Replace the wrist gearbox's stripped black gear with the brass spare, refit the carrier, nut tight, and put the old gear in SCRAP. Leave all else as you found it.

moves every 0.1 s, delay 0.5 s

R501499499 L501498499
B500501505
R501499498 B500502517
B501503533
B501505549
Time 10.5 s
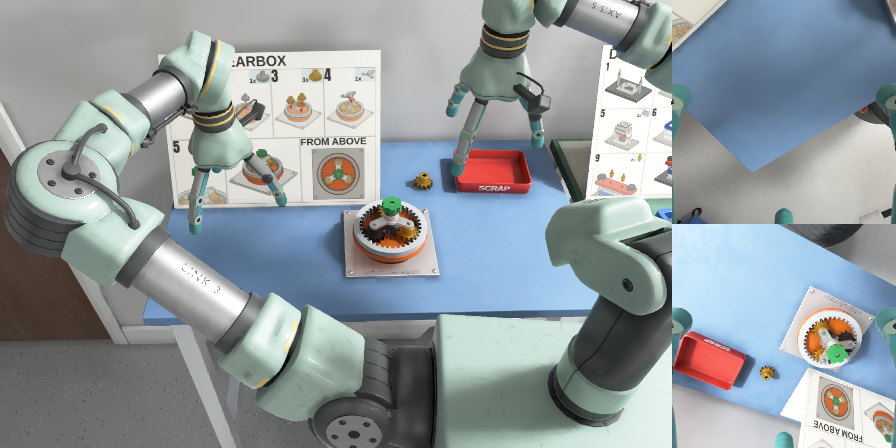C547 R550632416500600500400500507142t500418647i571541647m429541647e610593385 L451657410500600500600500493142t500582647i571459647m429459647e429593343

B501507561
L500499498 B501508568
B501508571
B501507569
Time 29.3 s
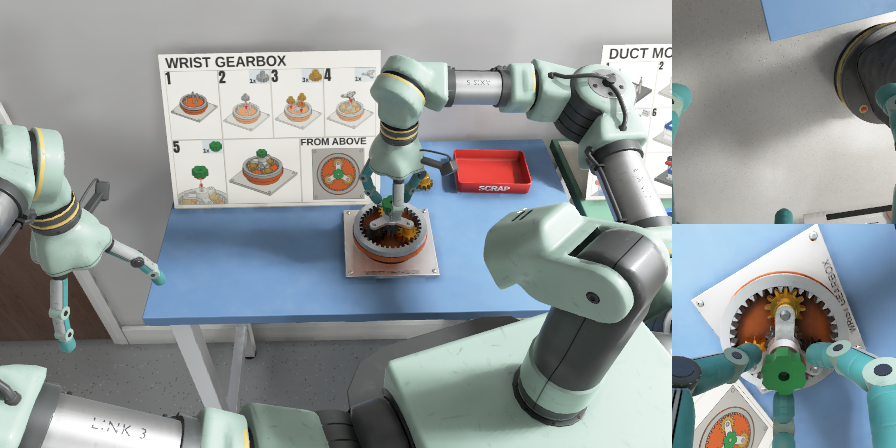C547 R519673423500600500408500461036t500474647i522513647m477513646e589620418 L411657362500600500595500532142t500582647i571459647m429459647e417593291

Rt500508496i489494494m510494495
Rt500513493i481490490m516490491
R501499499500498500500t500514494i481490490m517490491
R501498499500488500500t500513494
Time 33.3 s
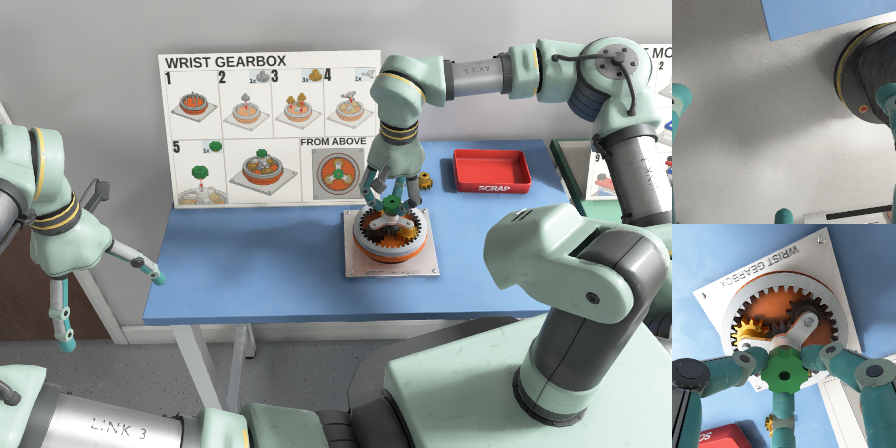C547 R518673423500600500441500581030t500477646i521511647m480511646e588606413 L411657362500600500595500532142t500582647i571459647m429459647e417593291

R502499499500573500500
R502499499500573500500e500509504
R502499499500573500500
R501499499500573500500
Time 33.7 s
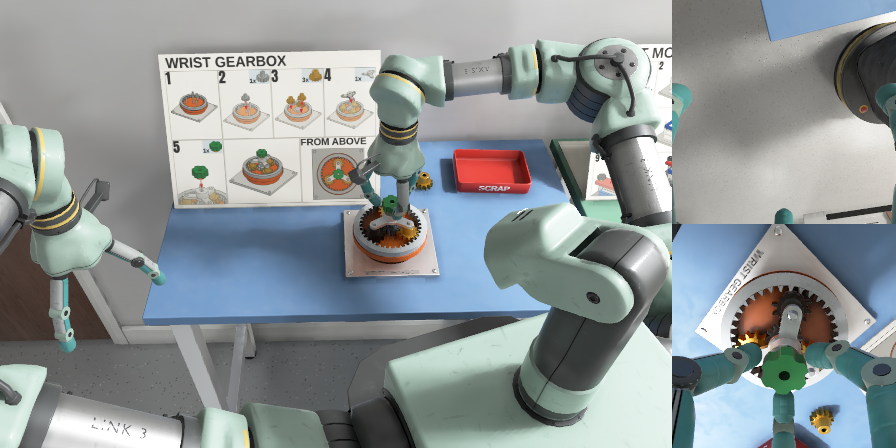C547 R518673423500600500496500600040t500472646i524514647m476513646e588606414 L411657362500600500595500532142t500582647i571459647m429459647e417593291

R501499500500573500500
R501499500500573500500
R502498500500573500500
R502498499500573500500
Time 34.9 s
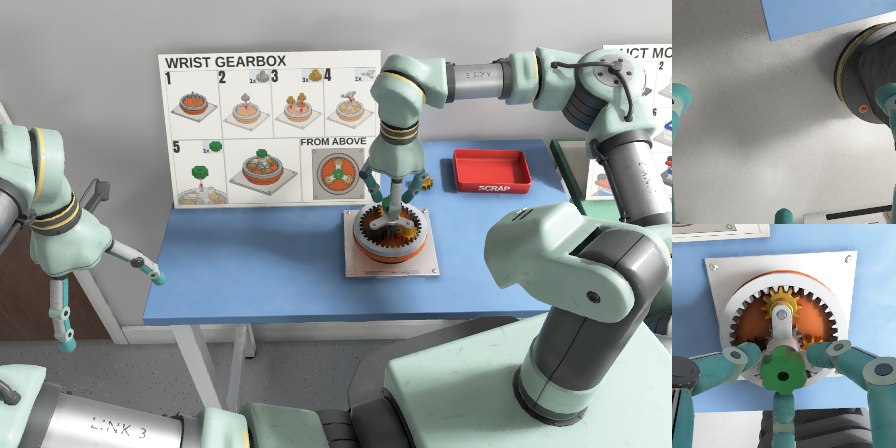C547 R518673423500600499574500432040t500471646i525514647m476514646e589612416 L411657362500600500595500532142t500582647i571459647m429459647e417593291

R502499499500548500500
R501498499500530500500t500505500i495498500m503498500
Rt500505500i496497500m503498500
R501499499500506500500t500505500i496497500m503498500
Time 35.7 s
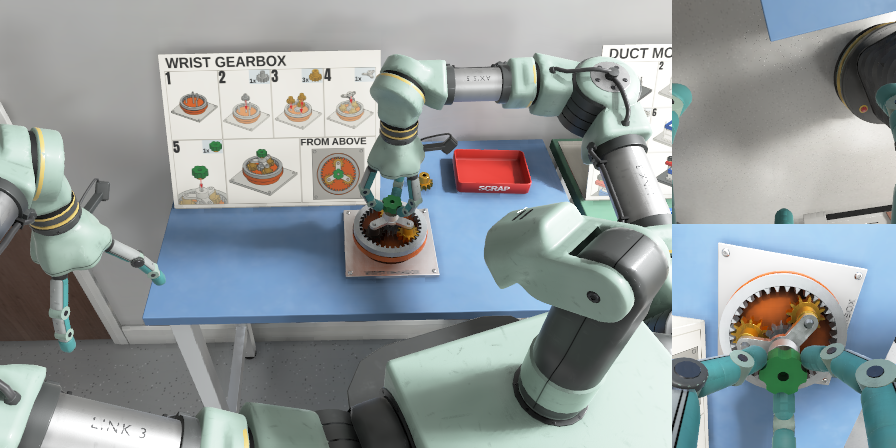C547 R518673423500600500463500407029t500478647i519511647m480512646e589615417 L411657362500600500595500532142t500582647i571459647m429459647e417593291

R502499500500488500500
R502498499500475500500i483490491
R501498499500458500500m516491491
R501498499500444501500i484489491
R501498499500435501500
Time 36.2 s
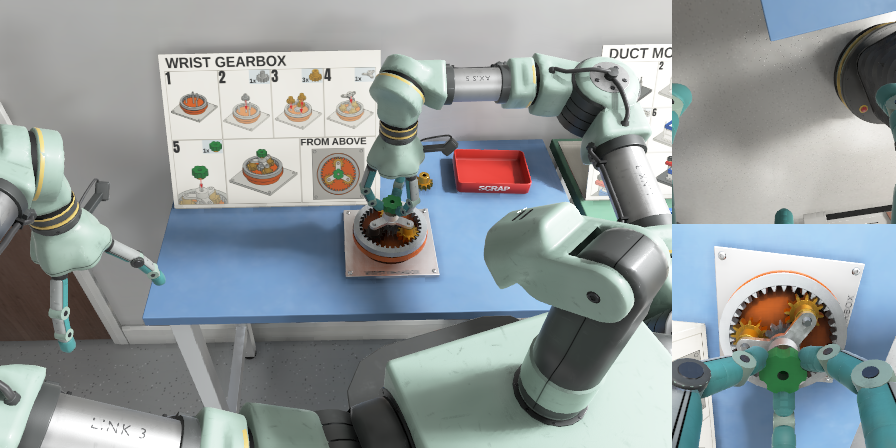C547 R518673423500600500462500408025t500479647i518510647m482510646e589615417 L411657362500600500595500532142t500582647i571459647m429459647e417593291

R501498499500430501500
R501498499500428501500t500515493i483489490m517491490
R501498499500428500500t500516492i481487488m519490489
R501498499500428500500t500518491i478486486m522489487
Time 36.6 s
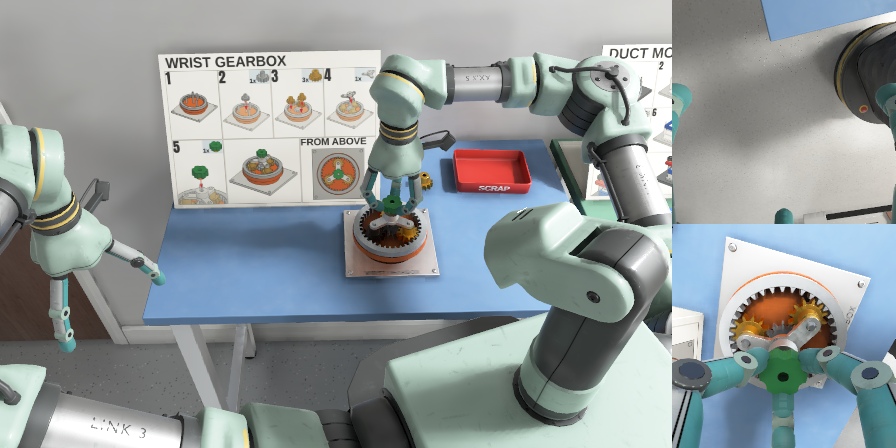C547 R519673423500600500489500401025t500479646i517511646m481510646e589614417 L411657362500600500595500532142t500582647i571459647m429459647e417593291

R501497499500428500500t500519490i477485485m522488486
R501497499500428501500
R501497499500428501500t500519491
R502497499500428501500
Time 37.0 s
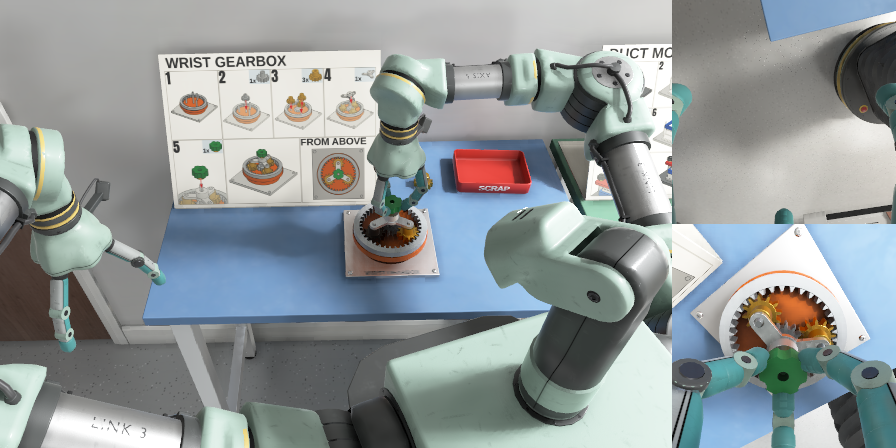C547 R518673423500600499559500419025t500479646i517510646m482510646e589612416 L411657362500600500595500532142t500582647i571459647m429459647e417593291

R502497499500427501500
R502497499500427500500
R502497498500428500500
R501497498500428500500
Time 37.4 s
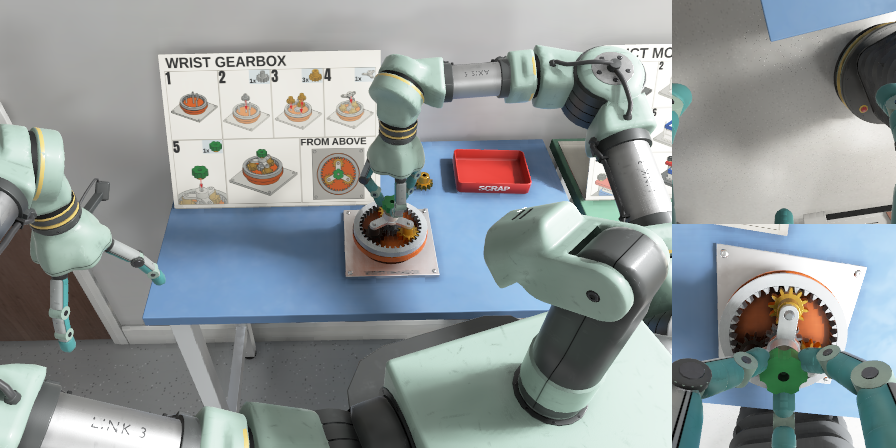C547 R518673423500600500599500484025t500480646i517510646m482510646e589609415 L411657362500600500595500532142t500582647i571459647m429459647e417593291

R502497499500428500500
R502496499500428500500
R502496499500428500500
R501498499500428500500
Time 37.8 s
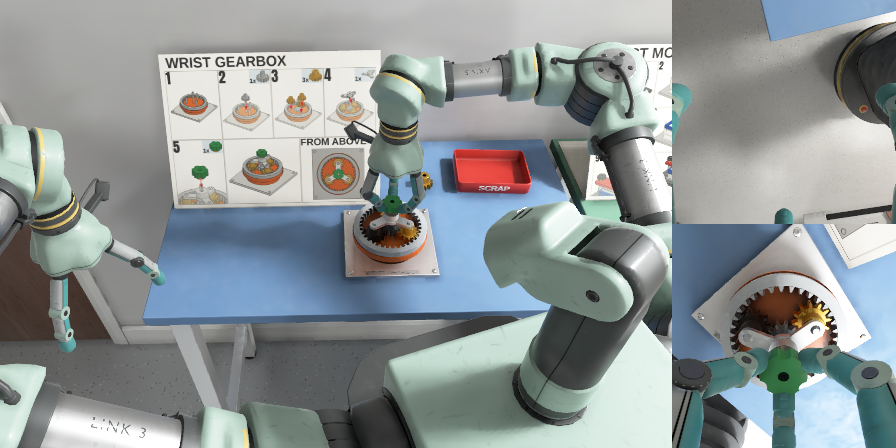C547 R518673423500600500582500558025t500479646i517510646m482510646e588608414 L411657362500600500595500532142t500582647i571459647m429459647e417593291

R501499499499431500500
R501499499499449500500
R502499499500470500500
hold
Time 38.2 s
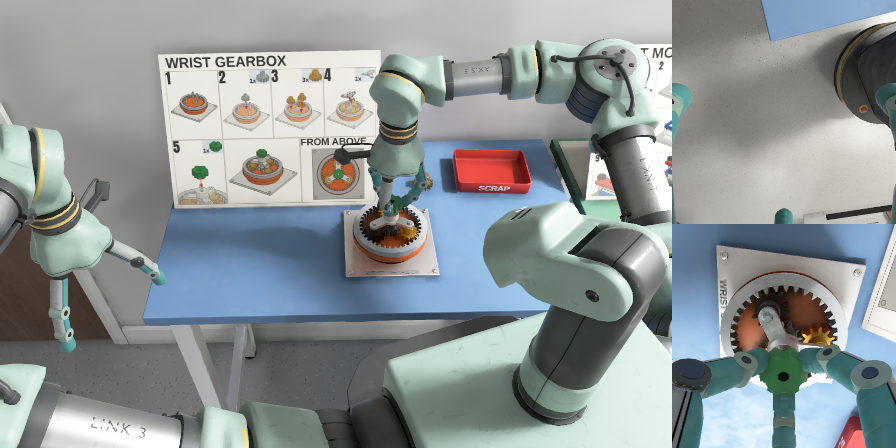C547 R518672423500600500518500598025t500479646i517510646m483510646e588606414 L411656362500600500595500532142t500582647i571459647m429459647e417593291

Rt500516493i480487488m518489490
Rt500513494i484489491m515491492
hold
R501498499m514491492
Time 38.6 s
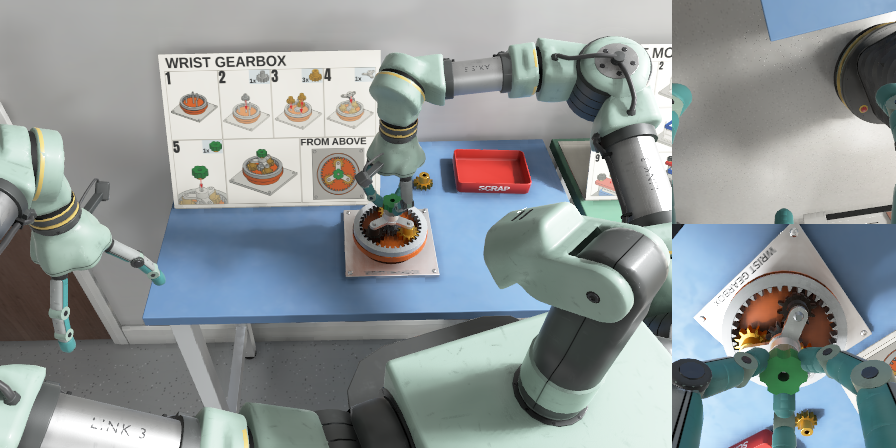C547 R518672423500600500453501588025t500480646i517510646m482510646e588605413 L411657362500600500595500532142t500582647i571459647m429459647e417593291

R501495499i484490491
R502490499
R504482499t500512495m514491493
R508478498500501500500
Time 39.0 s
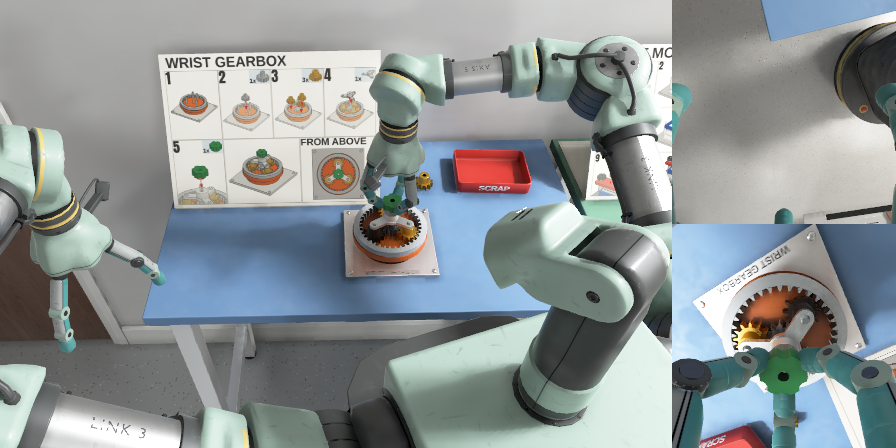C547 R518672423500600500447500585025t500479646i518510647m482511646e588605413 L411657362500600500595500532142t500582647i571459647m429459647e417593291

R520482494500504500500
R533491490500506501500i485490492m513492493
R548502485500508501500
R559511482499509500500
R566517480499509500500i486490492
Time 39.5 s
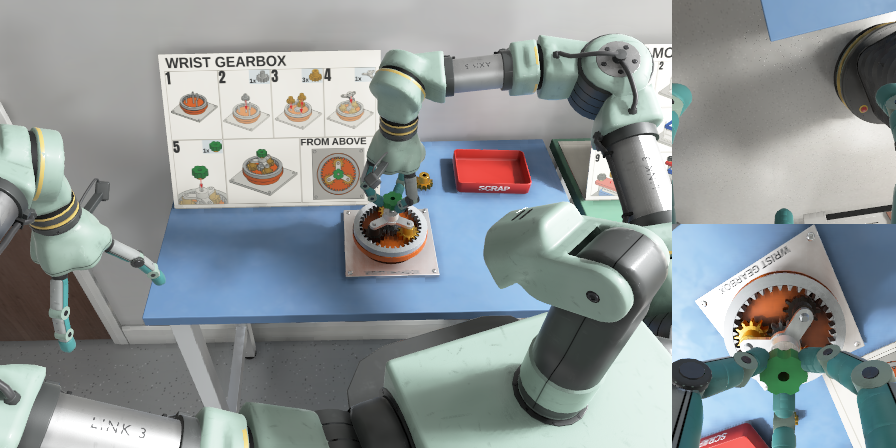C547 R519669423500600500447500585025t500479646i518510646m482510646e589603412 L411657362500600500595500532142t500582647i571459647m429459647e417593291

R567523480499509500500
R558532482500509500500t500513494i485490491m514491492
R547542485500509500500t500515493i482488490m516490491
R531548489500509499500t500512495i486490492m513492493
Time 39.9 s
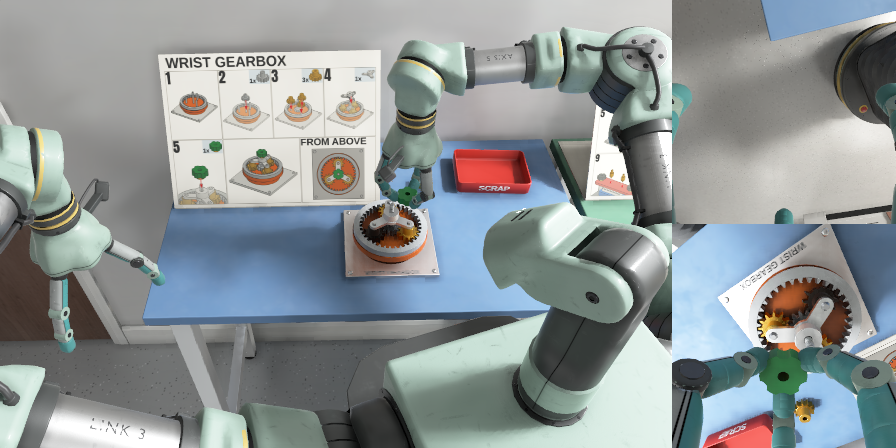C547 R529667420500600500452500588025t500479646i517510646m482510646e601602412 L411657362500600500595500532142t500582647i571459647m429459647e417593291

R518548493499509500500
R509543496499507500500
R504536498500505500500
R502526499
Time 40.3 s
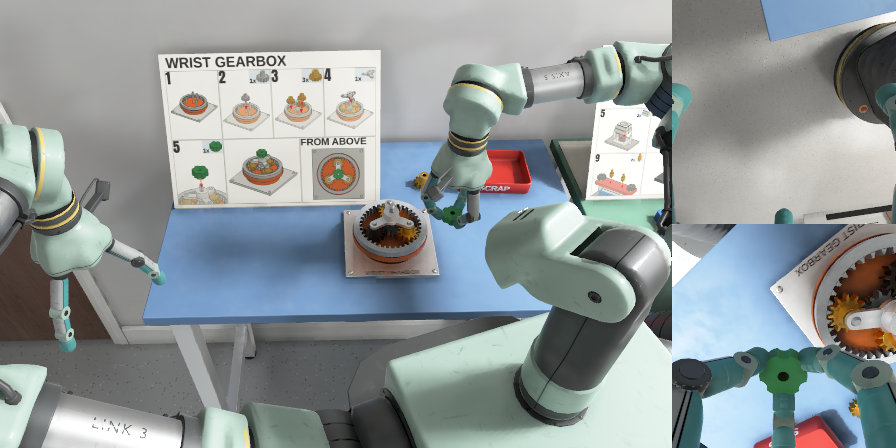C547 R548675414499600500461500592025t500479646i517510646m482510646e620608411 L411656362500600500595500532142t500582647i571459647m429459647e417593291

R501517499
R501510499
hold
hold
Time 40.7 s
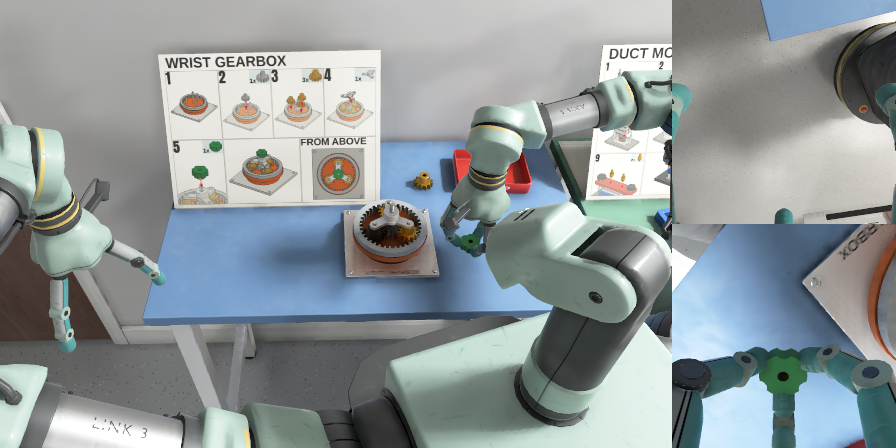C547 R554690412500600499470501595025t500479646i517510646m482510646e623616414 L411657362500600500595500532142t500582647i571459647m429459647e417593291

hold
Rt500510496i488492494m511493495
Rt500503499i496497499m504498499
Rt500499500i501500500m499500500
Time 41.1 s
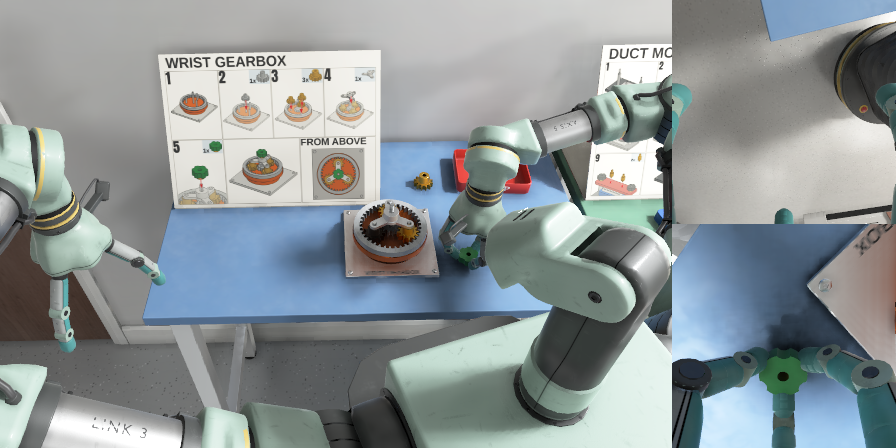C547 R554696411500600500471500596025t500479646i517510646m482510646e622619415 L411657362500600500595500532142t500582647i571459647m429459647e417593291

Rt500498500i502501500m498501500
Rt500497500i503502500m497502500
Rt500496500i504502500m497502500
Rt500493500i507504500m494504500
Rt500495500m496503500
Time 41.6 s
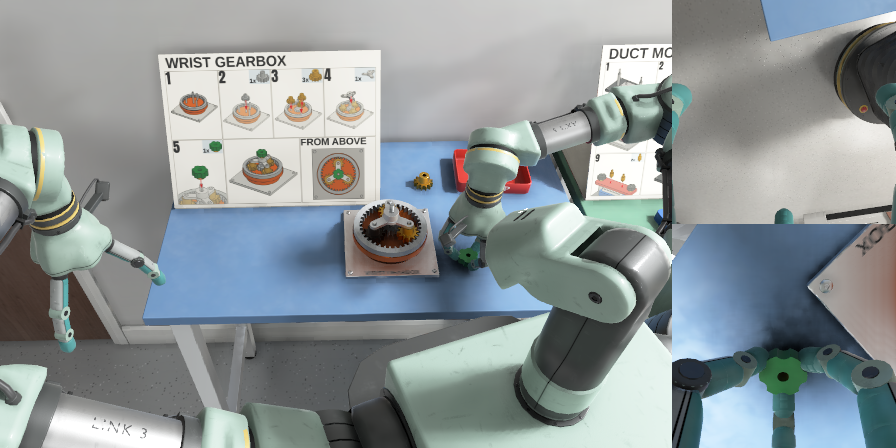C547 R554696412500600500471500596028t500478647i519511647m481511646e622619415 L411657362500600500595500532142t500582647i571459647m429459647e417593291

Ri504502500
hold
hold
R501495499m499500500
R501489499
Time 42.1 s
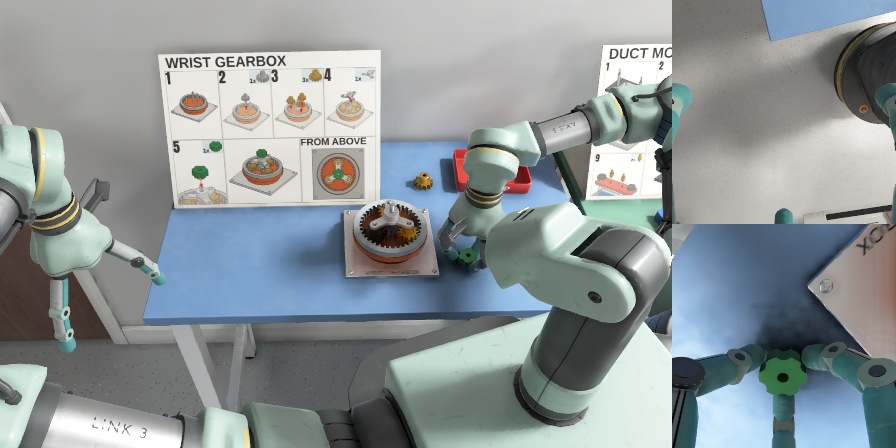C547 R554696412500600500471500596039t500472647i523513647m476514646e622619415 L411657362500600500595500532142t500582647i571459647m429459647e417593291

R501478499
R501467500500502500500t500501500i499500500
R496455502500504500500t500504499i495497498m504498499
R488447504500506500500t500501500i499500500m501499500
R473448508500508500500
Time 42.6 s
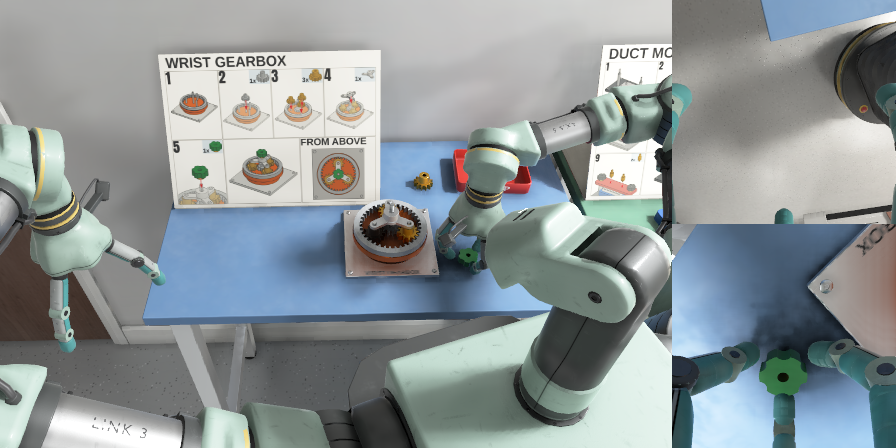C547 R554695411500600500471500596043t500470647i526515647m474515646e622619415 L411657362500600500595500532142t500582647i571459647m429459647e417593291

R458455512500509500500
R444466515500509500500
R436475518500509500500
R435482518500509500500
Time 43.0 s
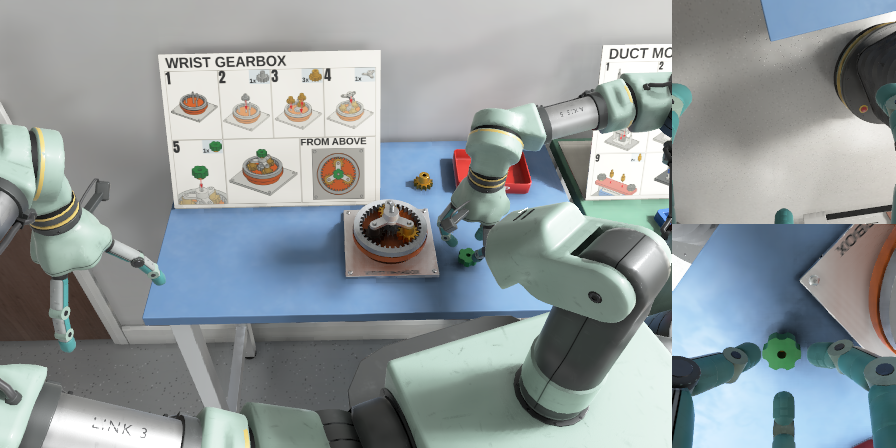C547 R552683412500600500474500597039t500473646i523513646m476514646e622612412 L411656362500600500595500532142t500582647i571459647m429459647e417593291

R440488517500509500500
R453501513500509501500
R467513509501508501500
R482523505501507501500
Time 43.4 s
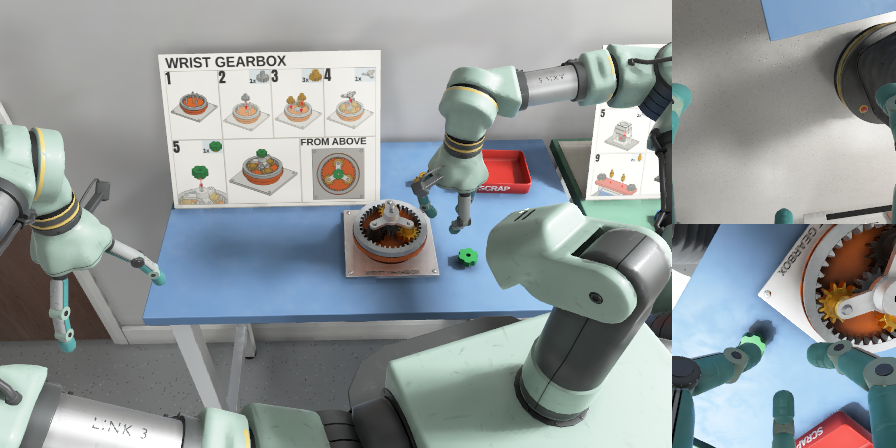C547 R537671417500600500484500599041t500472647i525514647m475514646e608605413 L411657362500600500595500532142t500582647i571459647m429459647e417593291

R492526503t500504500i496498500m503499500
R499523501t500505500i496497500m504498500
R501517499t500505500i496497500
Rt500505500i496497500m504498500
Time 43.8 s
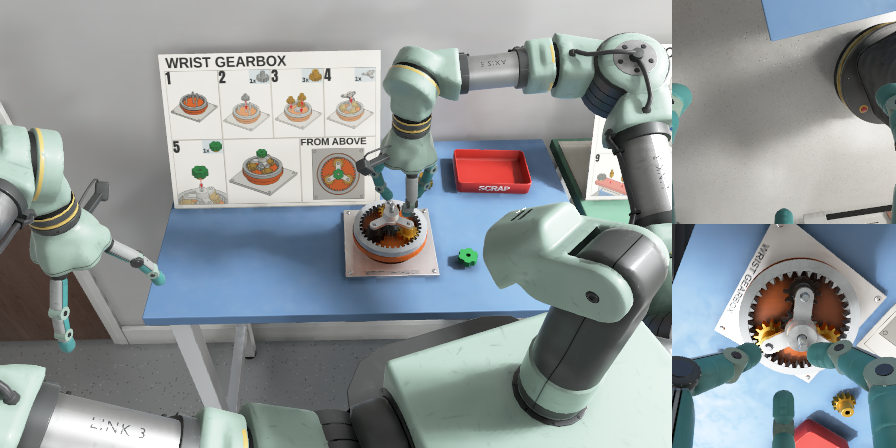C547 R521670422500600499493501600041t500472647i525514647m475514646e591605413 L411657362500600500595500532142t500582647i571459647m429459647e417593291

R501504499t500505500i495498500m504498500
Rt500505500i495498500
Rt500505500i495497500m504498500
Rt500500499i500499500
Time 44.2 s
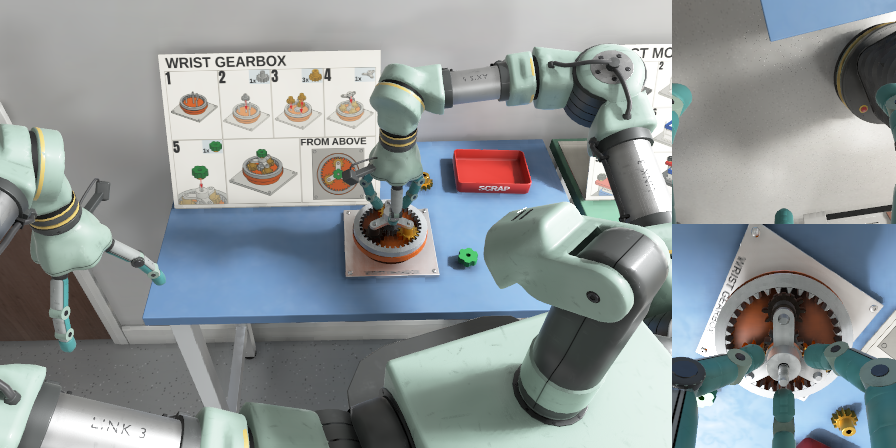C547 R518678423500600500497500600033t500476647i521512647m478512646e588610415 L411656362500600500595500532142t500582647i571459647m429459647e417593291

Rt500504498i495497497m504498498
Rt500510495i487493493m511494494
Rt500512495i485492492m513493493
R501498499m512493494
R502494499
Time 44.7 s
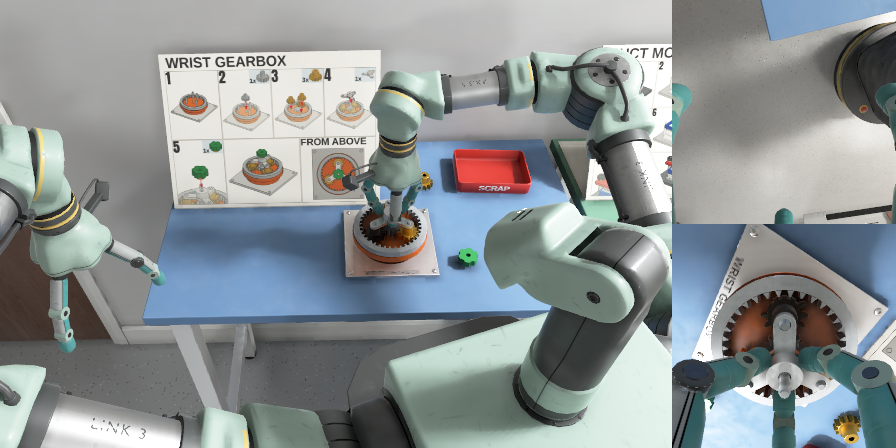C547 R518679423500600500497500600025t500480647i518510648m482511647e588611415 L411657362500600500595500532142t500582647i571459647m429459647e417593291

R502488499
R502478500
R502468500500501500500
R504464501500502500500
R509466502500503500500t500513494i485491492m513492493
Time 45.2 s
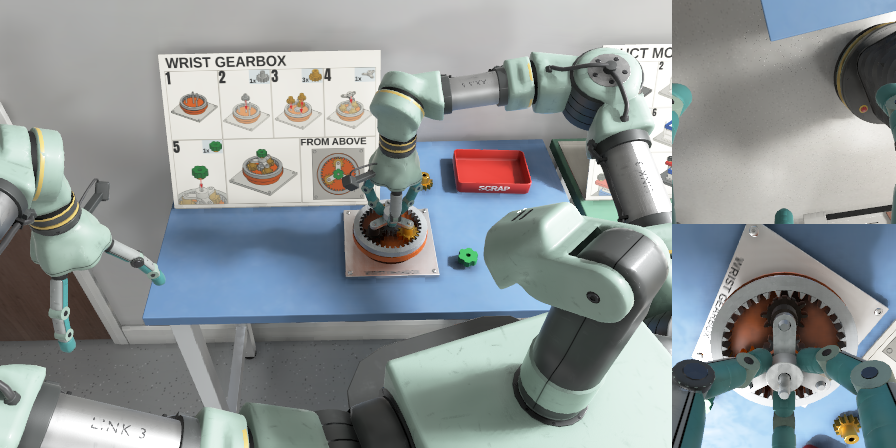C547 R518679423500600500497500600023t500481646i517510646m483510646e588611415 L411657362500600500595500532142t500582647i571459647m429459647e417593291

R522477507500508500500t500514494i483490491m515491492
R536490513500512500500t500512494i485491492m513492493
R551503518499515500500t500511495i487492493m512494494
R561511522500517500500
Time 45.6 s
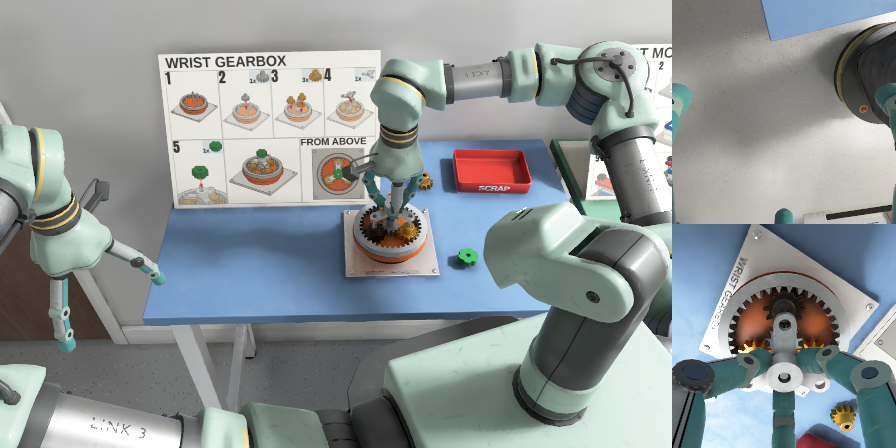C547 R519671423500600500498500600023t500481646i517510646m483510646e589606414 L411657362500600500595500532142t500582647i571459647m429459647e417593291

R566516524500517500500
R566521524500517499500m512493494
R559531521500518499500
R549541517500518499500
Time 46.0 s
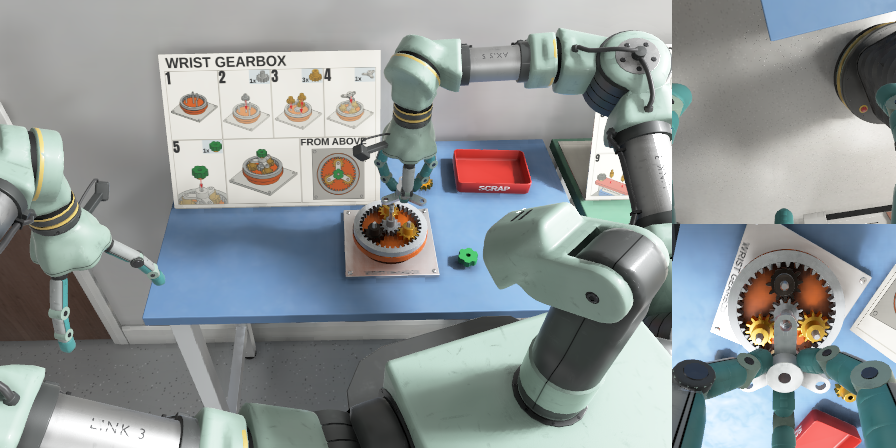C547 R527667426500600500508500600022t500482646i517510646m483510646e597604413 L411657362500600500595500532142t500582647i571459647m429459647e417593291

R533548510500518500500
R520549506500517500500
R509544502500513500500
R504536500500509500500
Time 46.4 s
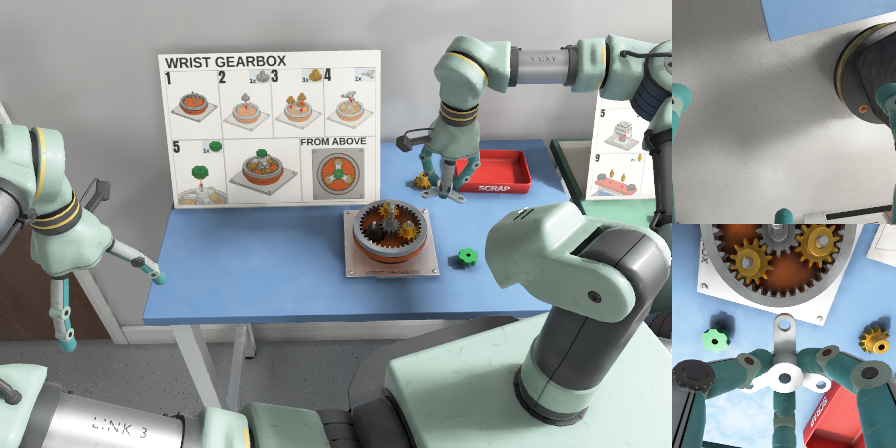C547 R547673434500600500527500596023t500482646i517510646m483510646e615608413 L411656362500600500595500532142t500582647i571459647m429459647e417593291

R502526499500505500500
R501517499500503500500
R501510499
R501505499
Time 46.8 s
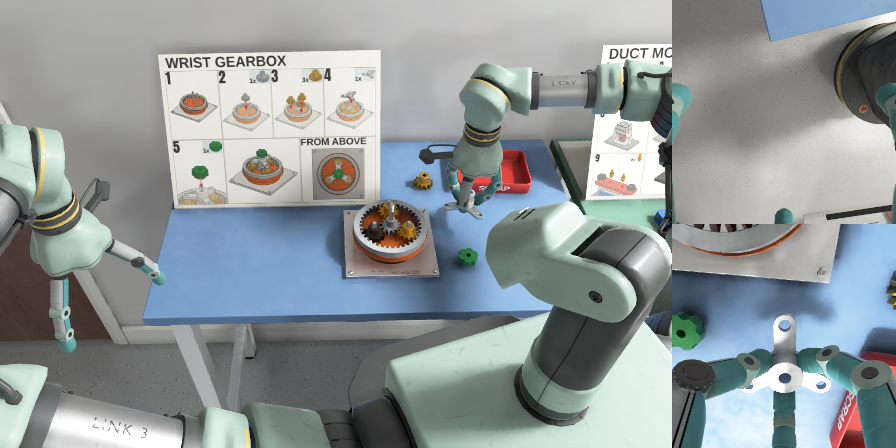C547 R556688436500600500544500590023t500482646i517510646m483510646e622618414 L411656362500600500595500532142t500582647i571459647m429459647e417593291

R501502499
hold
hold
hold
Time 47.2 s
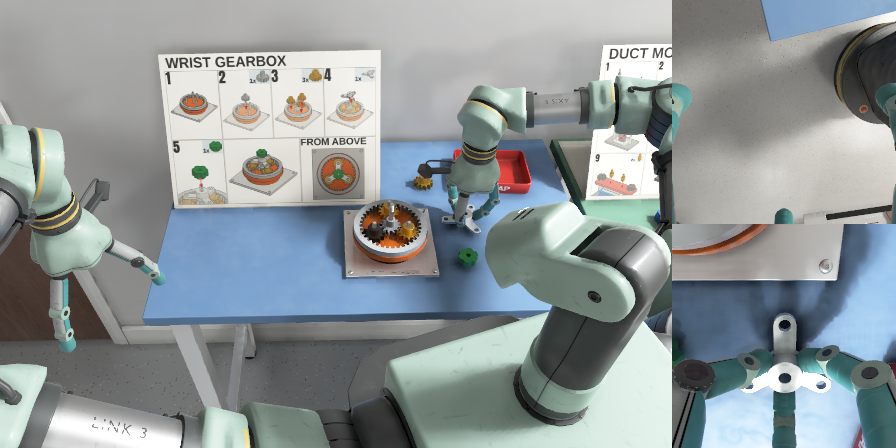C547 R556695436500600499548500588023t500482646i517510646m483510646e622622416 L411657362500600500595500532142t500582647i571459647m429459647e417593291

R501499499500499500500t500505498i493496497m506496497
Rt500499500i499500500m501500500
Rt500498500i501501500m499501500
R501497499t500497500i502501500m498501500
R501494499500501500500t500497500i503502500m497502500
R501489499t500501500i500500499m500500499
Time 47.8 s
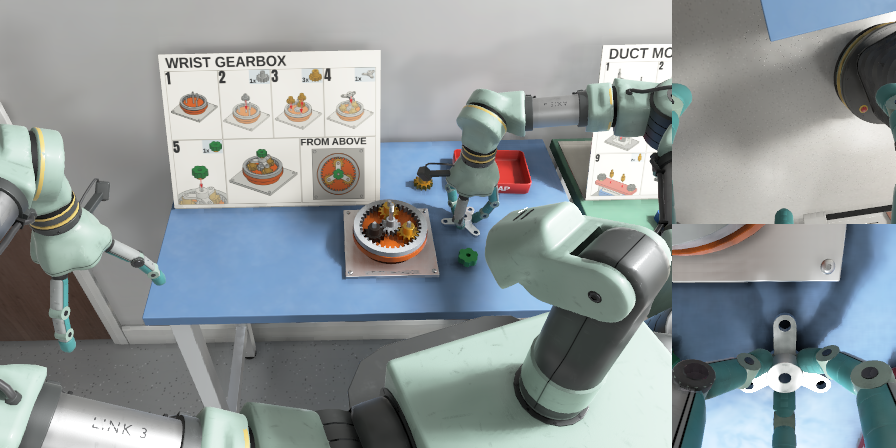C547 R556696436500600499548500588023t500482646i517510646m483510646e622622416 L411656362500600500595500532142t500582647i571459647m429459647e417593291

R501479499t500497500i503501500m498501500
R500469499500502501500
R497457498500505501500
R492449495500508500500t500498500
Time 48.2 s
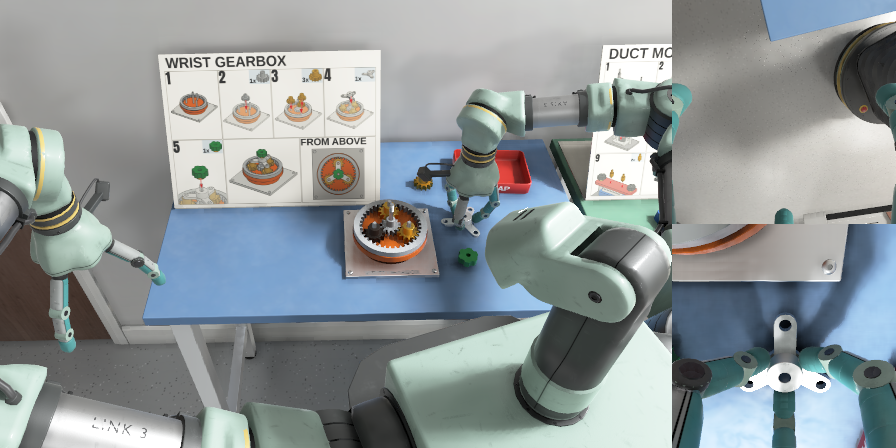C547 R556696436500600499548500588028t500478646i519512647m480512646e622622416 L411657362500600500595500532142t500582647i571459647m429459647e417593291

R479450490500511500500m499500501
R466456484500512500500
R452467478500513500500
R443476474500513500500
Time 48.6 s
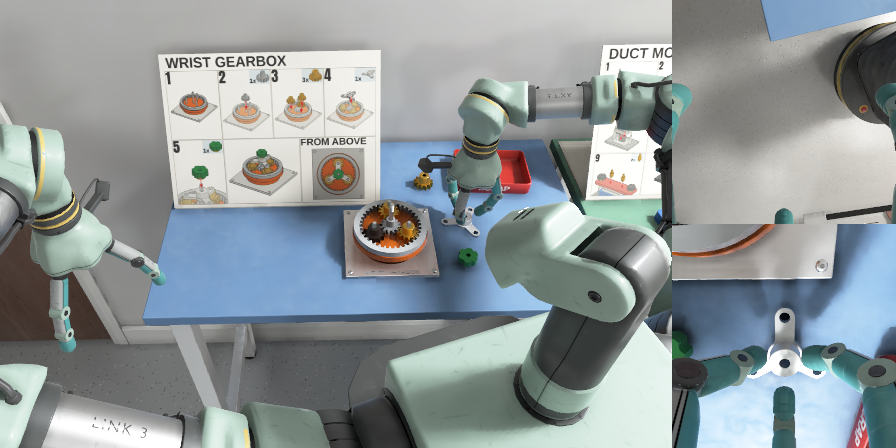C547 R556688436500600499550501587033t500476646i521512647m479512646e622618414 L411657362500600500595500532142t500582647i571459647m429459647e417593291

R438482471500513500500
R436485471500514500500
R436487470500514500500
R440490472500514500500
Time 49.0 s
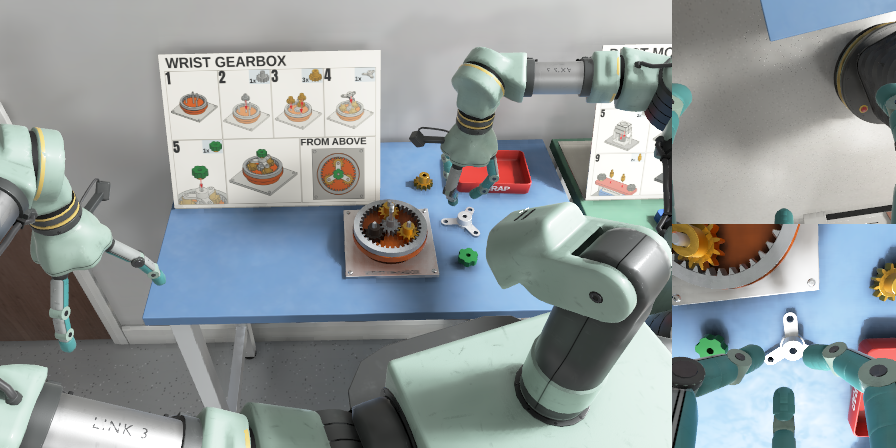C547 R547674433500600500560500580034t500475646i522512647m478513647e615610414 L411656362500600500595500532142t500582647i571459647m429459647e417593291

R450499476501513501500
R462509482501513501500
R477523489500513501500
R489532494500512501500
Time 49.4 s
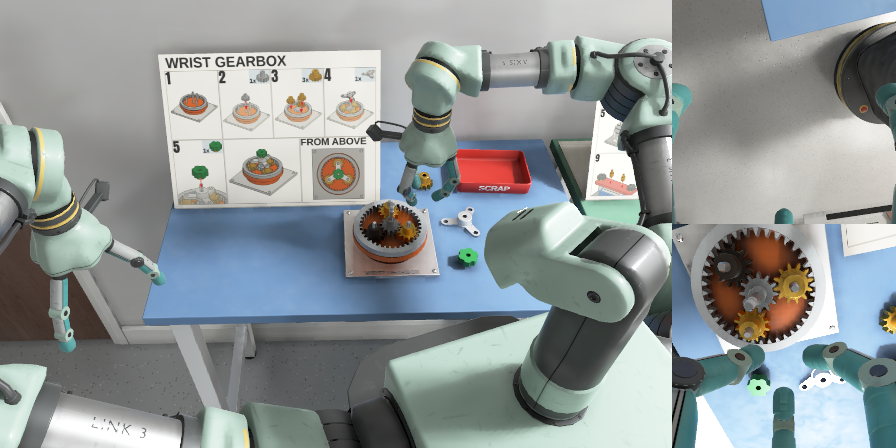C547 R526669425500600500571500570034t500475646i522512647m478512647e596606414 L411657362500600500595500532142t500582647i571459647m429459647e417593291

R497535497500509501500
R500532498500506501500t500504500i496498500m504498500
R501524499t500505500m505497500
R501516499i496497500
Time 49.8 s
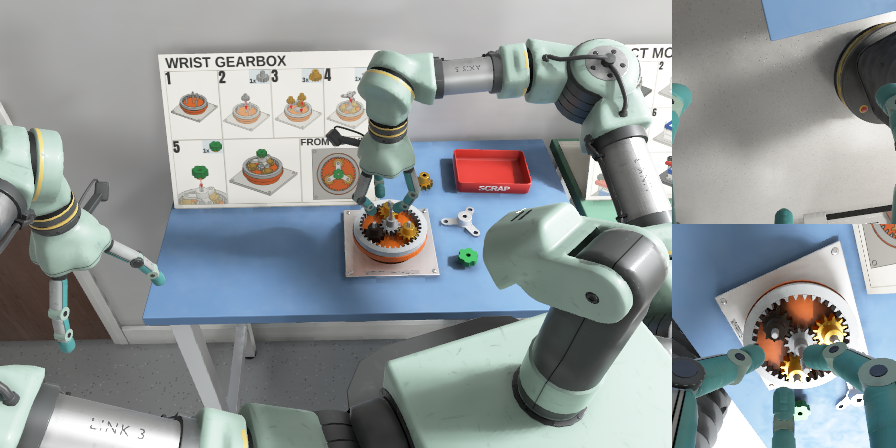C547 R512671419500600500580500560034t500475646i522512647m478512647e583607413 L411657362500600500595500532142t500582647i571459647m429459647e417593291

Rt500505500i495497500m505497500
Rt500505500m505497500
Rt500505500i495498500m505497500
R502500499t500505500i499500500m505497500
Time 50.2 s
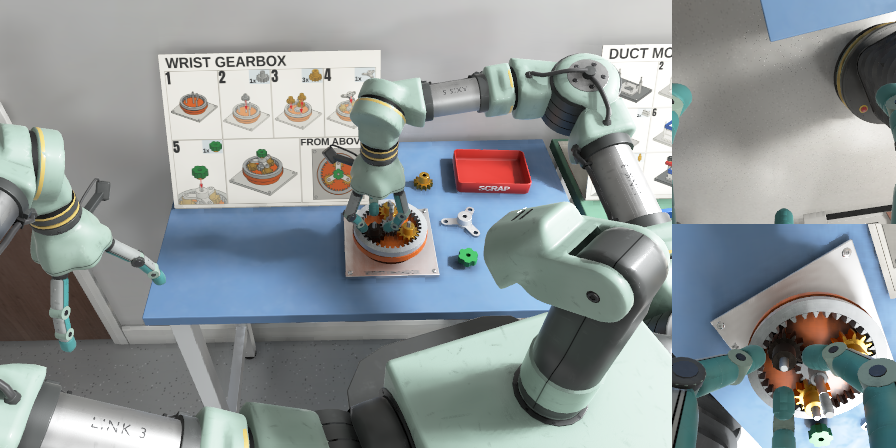C547 R511681418500600500585500552029t500477647i519511647m480511647e581614416 L411656362500600500595500532142t500582647i571459647m429459647e417593291

Rt500501500i497499499m503499499
Rt500504498i493496496m507496496
Rt500507496i488493494m510494494
Rt500506496i491495495m508496495
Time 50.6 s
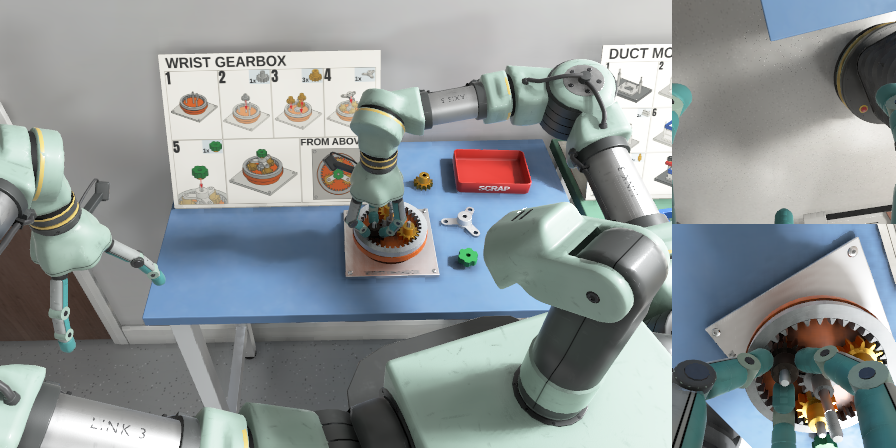C547 R511683418499600500585501552019t500483647i516509647m485508647e581616416 L411657362500600500595500532142t500582647i571459647m429459647e417593291

R501498500t500505497
R501495500i492495496
R501490500
R501481499
R501472499
R501461499
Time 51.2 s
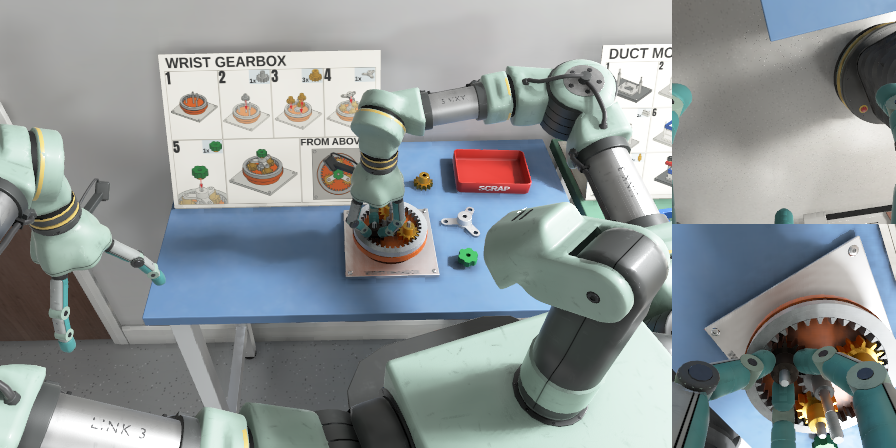C547 R511684418499600500585501552016t500484646i515508646m487507646e581616416 L411657362500600500595500532142t500582647i571459647m429459647e417593291

R502453500
R507452504
R514459510t500507497i490495495m509496496
R527472521t500508497i489494495m510496496
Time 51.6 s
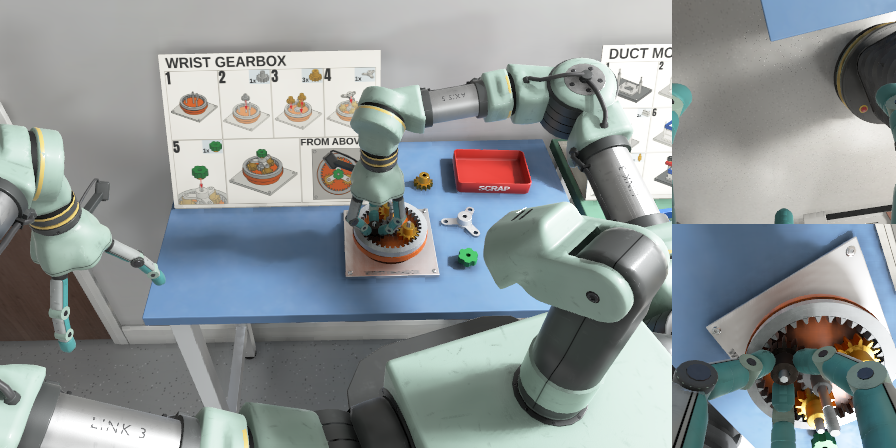C547 R511681418500600500585501552017t500483646i515508646m486507646e582613415 L411657362500600500595500532142t500582647i571459647m429459647e417593291

R538484531500500499500i489493494m511495495
R548494539
R553500543
R556505545
